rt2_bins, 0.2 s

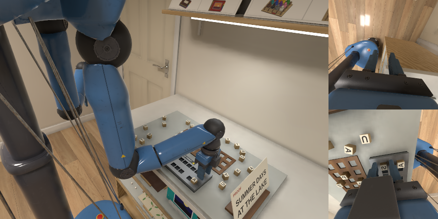R 389 -339 896, 0 0 -100, -100 -1 0, 34. L 249 459 919, 0 0 -100, 100 0 0, 34. Base. Camera -104 -613 1502, 59 63 -51, 75 -66 4

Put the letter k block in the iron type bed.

0 133 125 141 128 128 126 163 128 128 128 128 128 128 163 128 128 128
